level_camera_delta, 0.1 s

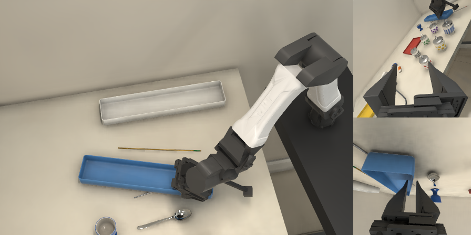R 15 1297 539, -66 75 9, -15 -1 -99, 20. L 357 1147 77, -89 24 39, 46 54 71, 75. Camera 1329, -1 86 50, 100 1 0

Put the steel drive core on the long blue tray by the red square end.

R500500500500500500480
